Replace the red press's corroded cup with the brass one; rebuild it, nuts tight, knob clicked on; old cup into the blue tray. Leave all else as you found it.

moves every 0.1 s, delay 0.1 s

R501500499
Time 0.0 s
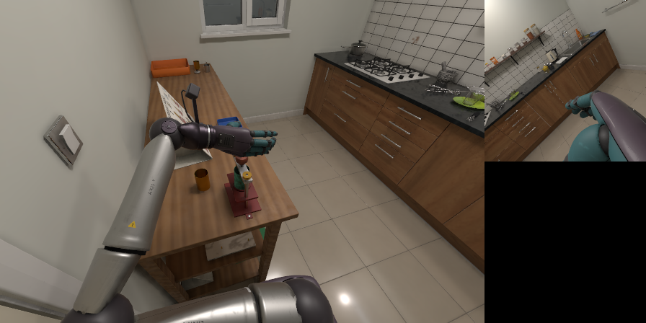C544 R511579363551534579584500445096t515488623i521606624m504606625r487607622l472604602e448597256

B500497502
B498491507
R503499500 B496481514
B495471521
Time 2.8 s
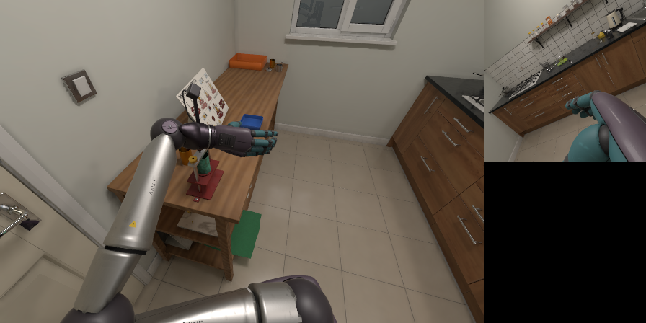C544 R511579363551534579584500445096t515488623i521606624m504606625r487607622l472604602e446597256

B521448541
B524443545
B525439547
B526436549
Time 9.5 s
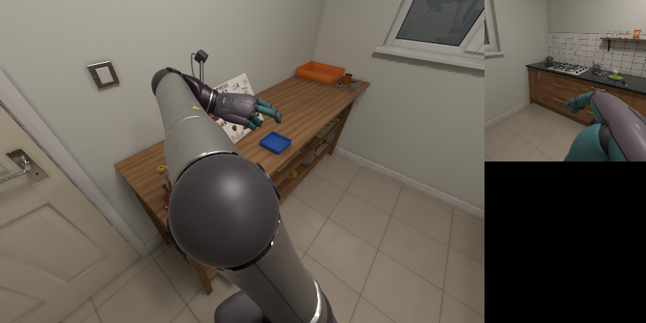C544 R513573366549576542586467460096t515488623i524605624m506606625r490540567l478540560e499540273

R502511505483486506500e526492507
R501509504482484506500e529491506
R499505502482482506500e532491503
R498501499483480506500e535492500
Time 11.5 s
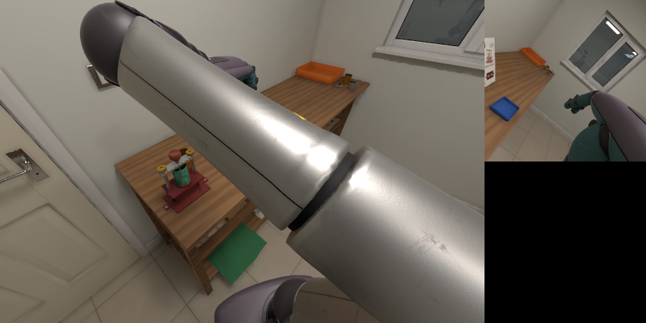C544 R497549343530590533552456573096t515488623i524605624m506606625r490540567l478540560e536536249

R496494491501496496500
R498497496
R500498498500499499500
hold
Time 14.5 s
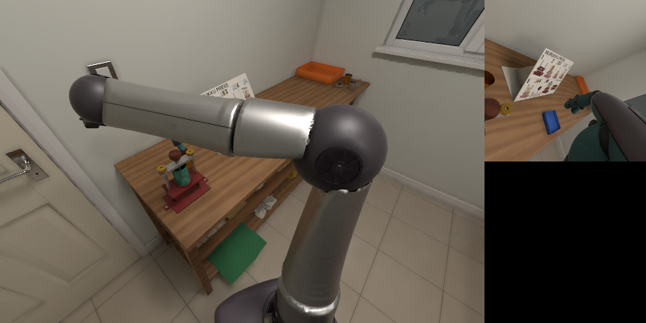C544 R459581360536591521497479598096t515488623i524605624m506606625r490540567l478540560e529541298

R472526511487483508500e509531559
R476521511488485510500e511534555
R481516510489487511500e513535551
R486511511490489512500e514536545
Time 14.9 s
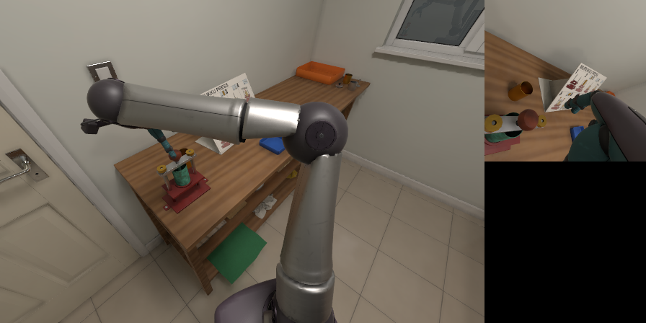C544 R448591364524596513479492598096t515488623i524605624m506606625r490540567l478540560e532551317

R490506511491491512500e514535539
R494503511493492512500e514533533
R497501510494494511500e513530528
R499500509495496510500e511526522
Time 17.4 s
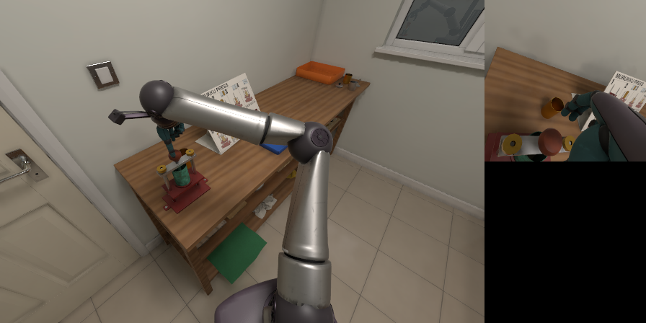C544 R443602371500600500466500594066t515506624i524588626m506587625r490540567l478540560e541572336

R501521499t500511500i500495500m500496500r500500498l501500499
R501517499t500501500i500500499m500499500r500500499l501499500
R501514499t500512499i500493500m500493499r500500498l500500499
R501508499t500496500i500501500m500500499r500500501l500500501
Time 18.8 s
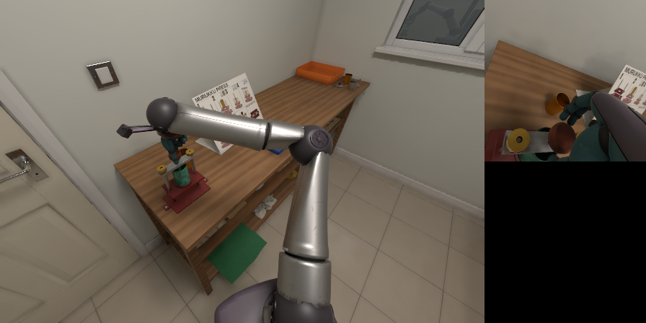C544 R443610371500600500466500594049t515515624i524578625m506578625r490540566l479539560e543574337

Rt500504500i500495500m500495500
Rt500504500i500495500m500495500
Rt500504500i500495500m500495500
Rt500499500i500495500m500501500
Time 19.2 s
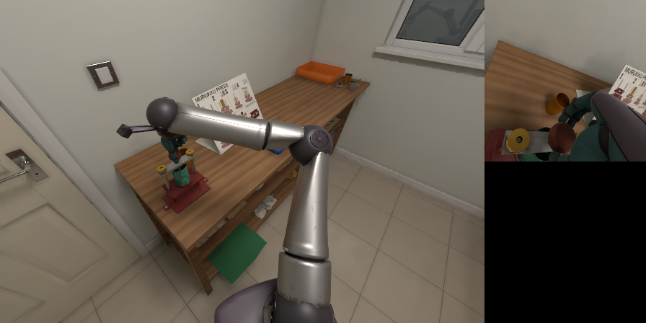C544 R443610371500600500466500594039t515518625i524572626m506573625r490540566l479539560e543574337

Rt501517496i499492498m500493497r500500498l500500498
Rt503535489i498485495m499485494r500500497
R501497499t504541485i498482494m499481493r500500497l501500497
R501488499i498481494r500500497e499499499
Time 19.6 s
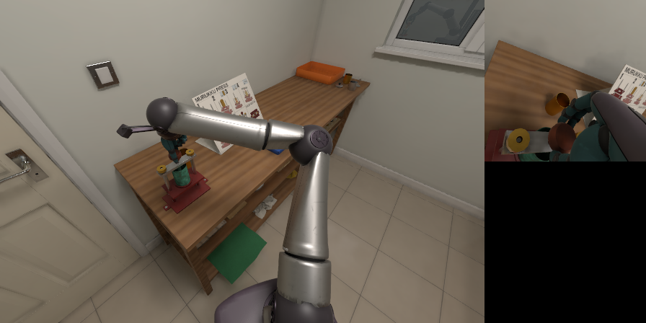C544 R444610371500600500466500594035t515521624i524571625m506571624r490540564l479539558e543574337

R501476499t504540485i497479494m500480493r500500497l501501497e497495497
R501465499t504540484i497478493r500500497e494491495
R501460499t505541483m500479492r500500497l500500498e493488493
R501463499t505545480i497476492m500478491r500500497l500500498e493489493
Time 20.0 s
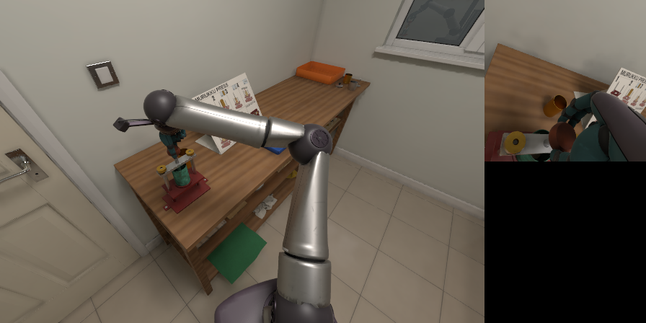C544 R443601371500600500466500594034t515521624i524570625m506571625r490540560l479540555e541572336

R501469499l500500498
R501476499r500501498l500501498
R501479499501499500500l500501498
R501481499
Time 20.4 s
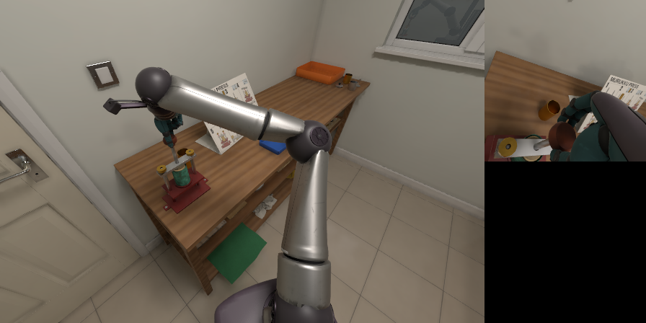C544 R443593371500600500466500594034t515522624i525570625m507571625r490541558l479541552e539568334

R502482499r499501499l500501499
R502488499
hold
Rt506544480r500501499
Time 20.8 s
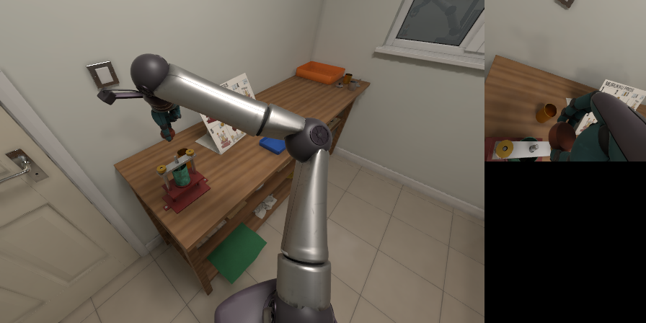C544 R444587371500600500465500594034t515522624i525570625m507571625r490542557l478542551e538567333

hold
hold
R512502502504502503500t505538486i496480494m499481493r500501499e516503501
R523507505509503506500t504532489i497483495m499484494e534505498
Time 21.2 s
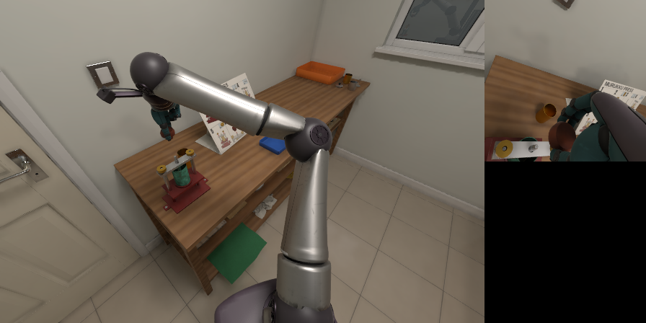C544 R444587371500600501465499594034t515522624i525570625m507571625r490542556l478542551e539567333

R537519508514505509500t503528492i497485496m499486496e555510496
R543533508516506511500t502525493i498486496m500488496e564515492
R545545508515506511500t502523494i498488497m500489497e565520491
R544551508513506510500t502521495m500490497e558524491
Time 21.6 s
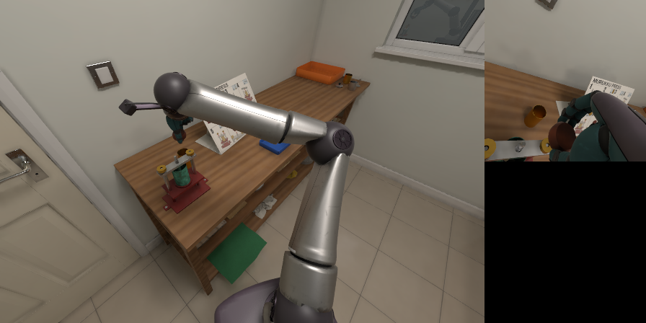C544 R457597375489598519473479594035t516521624i524570625m506571625r490543556l478542551e559571330

R541555508508506507500t502520495i498489497m500491497e548525493
R538557508503506504500i498490498e538525496
R535559508499506502500t501519496e529524498
R532560508498507500500m500492498e523524500
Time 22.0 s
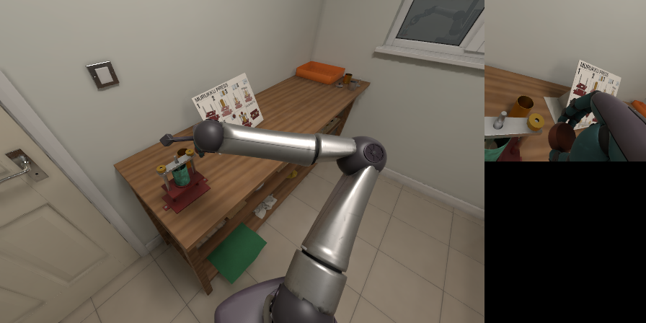C544 R468614379484595526480471594035t516521624i524571625m506571625r490543556l478542551e574580329

R527562508494507498500t501518496e513522504
R523564507490507495500e503521509
R517563507485507492500t501518496e494517514
R512562506483506490500t500518496i499490498e486517518
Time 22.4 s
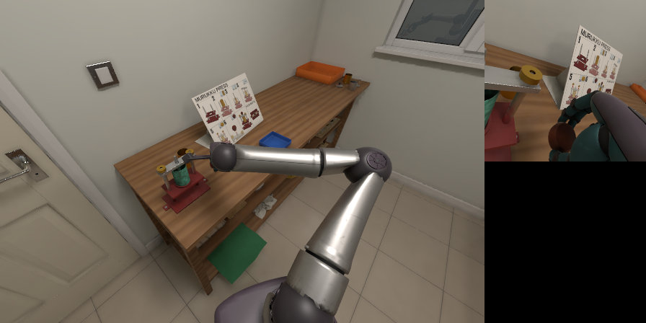C544 R477636381489597520487479597036t516520624i524571625m506571625r490543556l478542551e576587331

R507555504484505490500e482514518
R504547502487504492500e483513516
R502534500492503494500e488511512
R501523499
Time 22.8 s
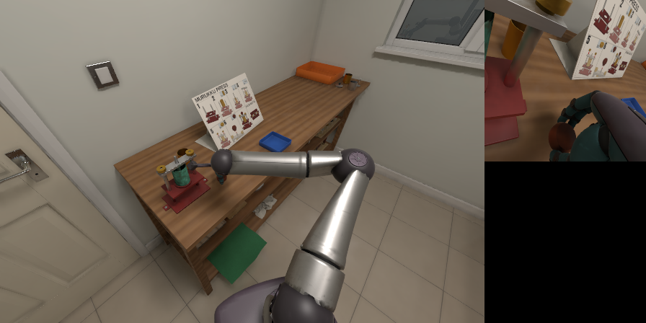C544 R481656382501600501492499600035t515520624i524570625m506571625r490543556l478542551e571592336

R500512499499500499500
hold
hold
hold
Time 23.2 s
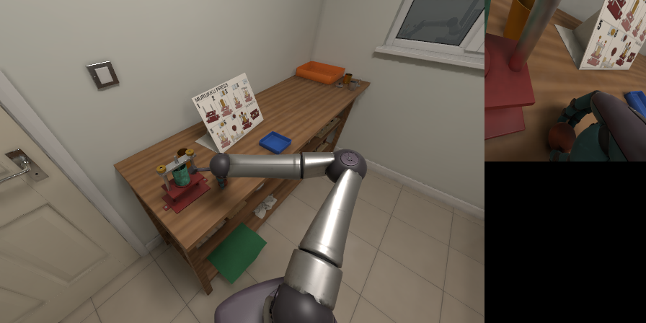C544 R480659382502600500492500600035t515520624i524570625m506571625r490543556l478542551e570593337

hold
hold
hold
R499499500
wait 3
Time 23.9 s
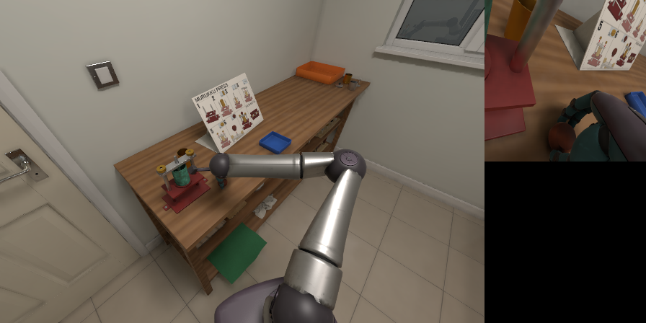C544 R480659382502600500492500600035t515520624i524570625m506571625r490543556l478542551e570593337

hold
Rt501509499i499495499m501496499
Rt501500500i500499500m500499500
Rt500498500i500502500m500502500
Rt500497500i500505500m500505500
Rt500491500i500512500m500511500r500499502l500499501
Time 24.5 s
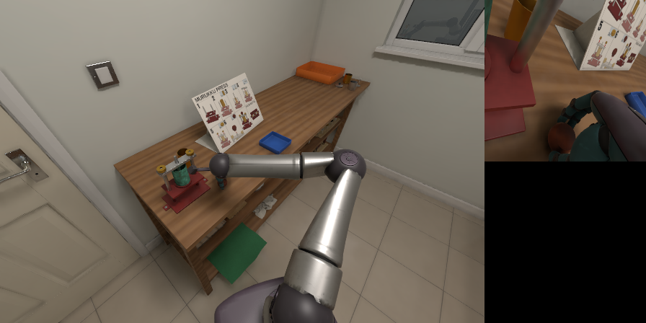C544 R480659382502600500492500600040t515518624i524572626m506572626r490543556l478542551e570593337

Rt500488500i500513500m500513500r500497503l500500503
Rt500493500m500509500r500498506l500499503
Ri499503500r500499504l501498506
hold
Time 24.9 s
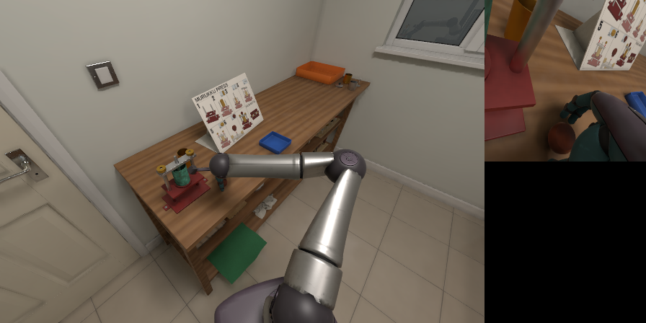C544 R480659382502600500492500600063t515508624i524585626m506586626r490540561l478540555e570593337

Rr500500502l500500503
R501494499r500500502l500500502
R501484499r500500502
R501474499r500500502
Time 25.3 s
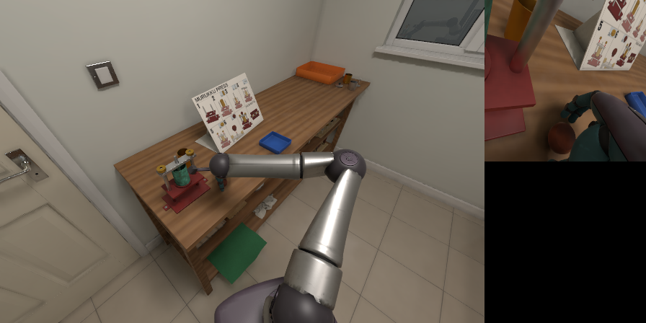C544 R480658382502600500492500600062t515508624i524585626m506586626r490540563l478540559e570592337

R500467499r500500502e501487494
R500471499r500500502
hold
R501492499
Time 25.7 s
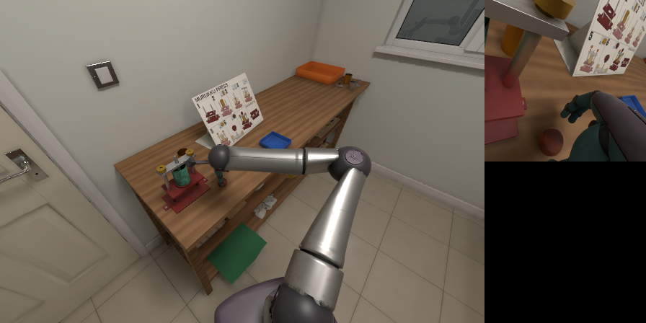C544 R480648382501600500492500600062t515508624i523585626m506586626r490540566l478539559e571588335

hold
hold
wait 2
Rt500498500i499503500m500495498
Rt500492501i497510501m499481490
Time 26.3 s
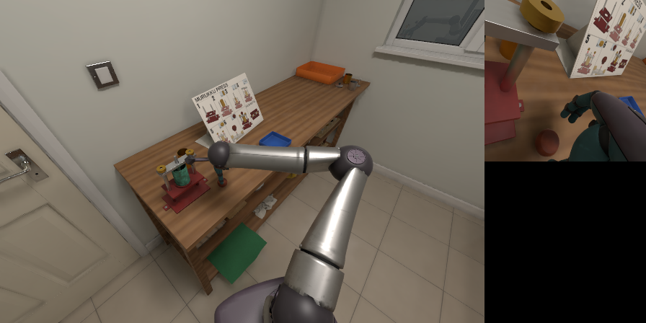C544 R480647382502600500492500600062t515508624i523586626m506584625r490540566l478539559e571588335

Rt500485500i494516499m499463470
Rt500483498i493516497m500466456
Rm501481463
Rm500495481
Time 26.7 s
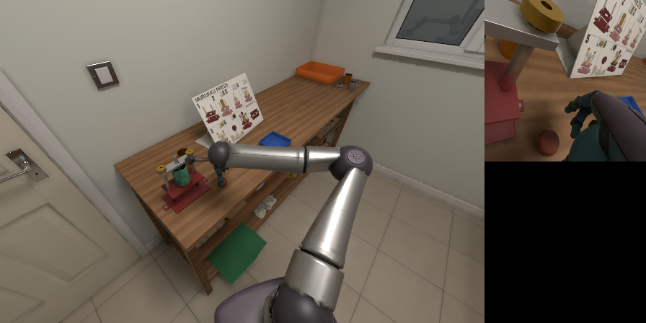C544 R480647382502600500492500600069t515490624i516604624m505544581r490540566l478539559e571588335

Ri499501500m501499494
Rt500499500m500500498
hold
Rm500500499
